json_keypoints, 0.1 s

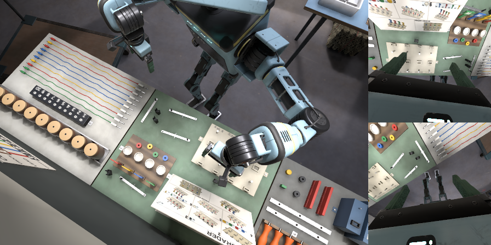R 430 -41 381, 0 0 -100, 0 -100 0, 110. L 475 453 331, 16 -6 -98, 21 -97 9, 110. Base. Camera 627 446 1107, -20 -23 -95, -76 66 0
{"right": {"points": [429.4, -41.2, 501.2, 429.6, 24.0, 381.4, 429.7, -106.0, 381.1]}, "left": {"points": [455.9, 460.5, 449.1, 488.8, 390.1, 337.0, 462.0, 516.7, 324.9]}, "base": [0.0, 0.0, 0.000]}

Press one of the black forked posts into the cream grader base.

{"right": {"points": [429.8, -41.3, 500.6, 429.9, 24.0, 380.8, 429.9, -106.0, 380.5]}, "left": {"points": [452.9, 464.4, 449.4, 480.3, 396.5, 334.2, 448.5, 522.3, 325.9]}}
